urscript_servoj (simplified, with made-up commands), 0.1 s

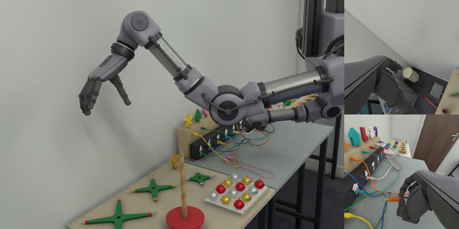R joints -26 21 116 -20 -107 149, 230 -489 108, 29 -28 -91, -74 -67 -3, 0, tips 14 36 108, 21 51 110, 5 45 63, -12 42 56, -28 40 51. L joints 69 2 73 158 109 -166, 694 238 497, -6 9 -99, -86 -51 1, 96, tips 15 12 123, 26 -105 124, 5 -106 125, -16 -106 122, -40 -102 103. Torso joints 519. Base. Camera 413 1183 806, 10 -94 -34, -99 -9 -6
right: servoj([-0.4507, 0.3604, 2.0321, -0.3427, -1.8729, 2.6039])
right: rq_move(255)
right: set_thumb([0.014, 0.036, 0.108])
right: set_index([0.021, 0.051, 0.110])
right: set_middle([0.005, 0.045, 0.063])
right: set_ring([-0.012, 0.042, 0.056])
right: set_little([-0.028, 0.040, 0.051])
left: servoj([1.2035, 0.0296, 1.2662, 2.7534, 1.9058, -2.8976])
left: rq_move(0)
left: set_thumb([0.015, 0.012, 0.123])
left: set_index([0.026, -0.105, 0.124])
left: set_middle([0.005, -0.106, 0.125])
left: set_ring([-0.016, -0.106, 0.122])
left: set_little([-0.040, -0.102, 0.103])
set_torso([0.519])
set_base([0.000, 0.000, 0.0000])

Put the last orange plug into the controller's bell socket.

right: servoj([-0.5483, 0.6493, 2.0480, -0.0203, -1.8712, 2.8123])
right: set_thumb([0.016, 0.043, 0.105])
right: set_index([0.021, 0.044, 0.105])
right: set_middle([0.005, 0.044, 0.063])
right: set_ring([-0.012, 0.044, 0.056])
right: set_little([-0.027, 0.040, 0.051])
set_base([0.000, 0.000, 0.0002])
